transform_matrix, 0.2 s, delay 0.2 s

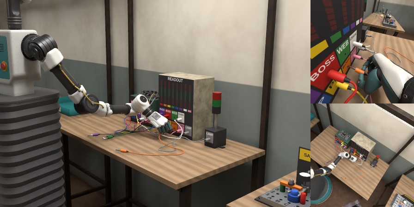R 537 -510 879, 47 -11 -87, -24 -97 0, 2, tips 19 34 106, 18 57 108, 7 46 63, -10 43 56, -22 42 51. Base. Camera -990 -1556 1435, 79 58 -21, 59 -80 0
matrix: 0.849 -0.236 0.473 0.537 -0.207 -0.972 -0.114 -0.510 0.487 -0.001 -0.874 0.879; gripper: 0.002; thumb: 0.019 0.034 0.106; index: 0.018 0.057 0.108; middle: 0.007 0.046 0.063; ring: -0.010 0.043 0.056; little: -0.022 0.042 0.051
base: 0.000 0.000 0.000

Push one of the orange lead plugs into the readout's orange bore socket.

matrix: 0.848 -0.235 0.475 0.542 -0.206 -0.972 -0.113 -0.513 0.488 -0.002 -0.873 0.882; gripper: 0.000; thumb: 0.021 0.050 0.098; index: 0.021 0.042 0.098; middle: 0.007 0.045 0.062; ring: -0.010 0.044 0.055; little: -0.021 0.042 0.051
